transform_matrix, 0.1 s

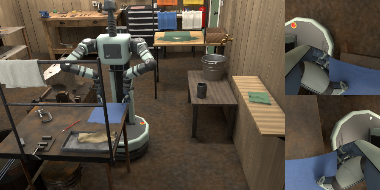R 324 -85 709, 67 41 -62, -53 -32 -78, 35, tips 13 14 104, 17 61 105, 4 62 105, -10 62 102. L 325 100 709, 67 -40 -62, 53 -33 78, 34, tips 13 -13 104, 18 -60 105, 3 -61 105, -11 -61 102. Base. Camera 2023 473 1724, -87 -11 -47, -10 99 -4
right matrix: 0.522 -0.530 0.668 0.324 -0.853 -0.321 0.411 -0.085 -0.004 -0.785 -0.620 0.709; gripper: 0.035; thumb: 0.013 0.014 0.104; index: 0.017 0.061 0.105; middle: 0.004 0.062 0.105; ring: -0.010 0.062 0.102
left matrix: 0.518 0.531 0.671 0.325 0.855 -0.326 -0.403 0.100 0.005 0.782 -0.623 0.709; gripper: 0.034; thumb: 0.013 -0.013 0.104; index: 0.018 -0.060 0.105; middle: 0.003 -0.061 0.105; ring: -0.011 -0.061 0.102
base: 0.000 0.000 0.000

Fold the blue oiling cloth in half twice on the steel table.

right matrix: 0.521 -0.533 0.666 0.324 -0.853 -0.322 0.410 -0.085 -0.004 -0.782 -0.623 0.709; gripper: 0.021; thumb: 0.012 0.019 0.105; index: 0.017 0.062 0.105; middle: 0.004 0.063 0.105; ring: -0.010 0.063 0.102
left matrix: 0.516 0.534 0.670 0.325 0.857 -0.325 -0.401 0.100 0.004 0.781 -0.625 0.708; gripper: 0.021; thumb: 0.013 -0.018 0.104; index: 0.018 -0.062 0.105; middle: 0.003 -0.062 0.105; ring: -0.011 -0.063 0.102
